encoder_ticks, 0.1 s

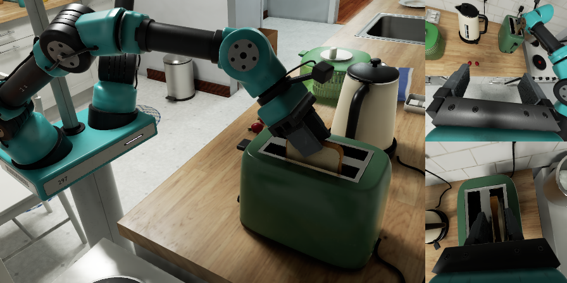R joints -22 57 49 -37 41 27, 903 -22 230, 68 11 -73, 16 -99 0, 34. L joints -40 -22 133 -64 42 -110, 387 205 436, 84 -11 -53, -4 -99 13, 94. Camera 1140 -538 596, -57 62 -55, 76 65 -6
1794,2699,2608,1630,2520,2350,34,1591,1799,3556,1323,2530,801,94

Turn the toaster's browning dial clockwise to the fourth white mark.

1788,2664,2657,1616,2511,2371,34,1591,1799,3556,1323,2529,801,94
